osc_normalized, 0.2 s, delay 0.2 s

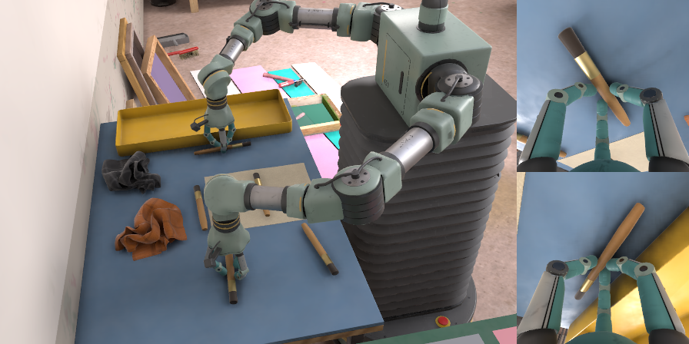R 562 -188 15, 0 0 -100, 7 -100 0, 13, tips 0 -18 146, 9 9 143, -9 9 144. L 595 318 14, 0 0 -100, 100 -5 0, 22, tips 0 20 146, 15 -10 145, -15 -11 145. Base. Camera 619 1151 961, -10 -78 -62, -98 16 -5

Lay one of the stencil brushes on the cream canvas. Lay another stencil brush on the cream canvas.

[0.000, 0.000, 0.000, 0.000, 0.000, 0.000, 0.85, 0.000, -0.019, 0.010, 0.026, 0.016, 0.015, -0.022, 0.013, 0.015, 0.000, 0.000, 0.000, 0.000, 0.000, 0.000, 0.99, 0.000, -0.009, -0.007, -0.013, 0.010, -0.009, 0.016, 0.010, -0.009, 0.000, 0.000, 0.000]
